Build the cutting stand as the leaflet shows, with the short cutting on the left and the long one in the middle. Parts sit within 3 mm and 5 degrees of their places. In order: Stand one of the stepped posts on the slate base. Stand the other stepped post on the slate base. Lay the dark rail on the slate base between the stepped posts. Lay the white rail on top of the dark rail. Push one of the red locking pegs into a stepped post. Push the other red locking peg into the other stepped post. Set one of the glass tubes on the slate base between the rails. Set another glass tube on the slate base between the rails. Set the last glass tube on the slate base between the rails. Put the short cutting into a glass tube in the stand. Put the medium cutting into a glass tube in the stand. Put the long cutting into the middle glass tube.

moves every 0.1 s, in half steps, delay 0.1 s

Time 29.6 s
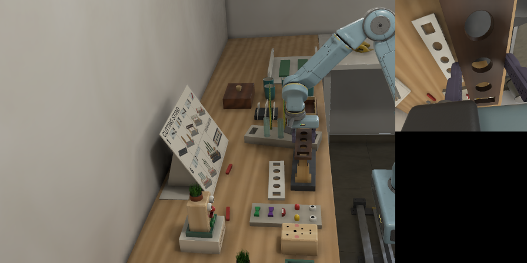C527 R568705615501600501598500478055e631601609

R500542500
R500548500
R500552500
R502550500
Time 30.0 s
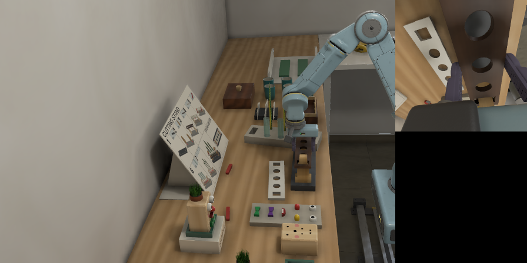C527 R568715615501600501598499478055e625605613

R500546500
R500534500
R500520500e488510514
R500508502e496506512
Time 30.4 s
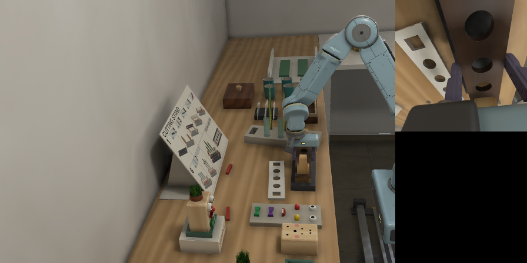C527 R568722615501600501598499478055e620608616

hold
hold
R500500500500500500500
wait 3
R500500500500500500510
hold
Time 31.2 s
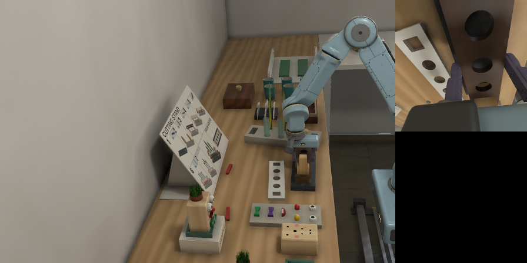C527 R568723615501600500598499478055e620608616

hold
hold
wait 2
R498498502
R496490501
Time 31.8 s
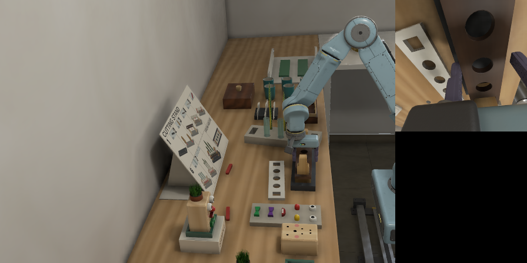C527 R568722615501600500598499478065e620608616

R494470499
R489452494500498500500
R464452484500496500500
R435466474500496500497
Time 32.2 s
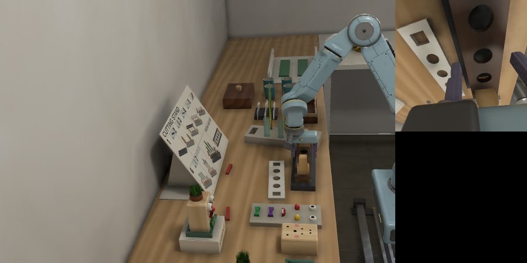C527 R566715614501600501598499479065e622606614

R414496464500496500500
R407520461500494500500
R416546465500494500500e420552510
R436560472500496500500
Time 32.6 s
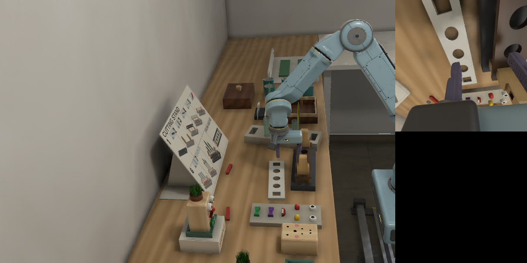C527 R547716607501600501598499483062e608614614

R464556484500496502500
R485540494
R498520500
hold
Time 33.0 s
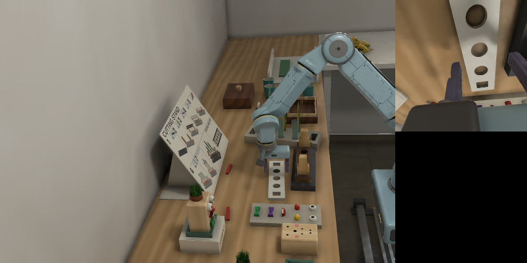C527 R541726604501600500599499485062e600620615

hold
hold
R500510500
R502520500
